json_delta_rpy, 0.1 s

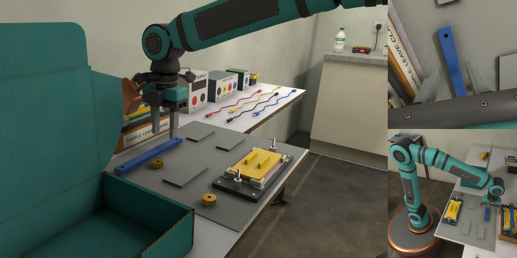R 622 -178 861, 0 0 -100, -93 36 0, 46. Camera 386 539 1160, 20 -91 -36, -97 -23 3

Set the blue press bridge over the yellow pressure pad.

{"arm": {"position": {"x": 0.0, "y": 0.0, "z": -7.0}}}
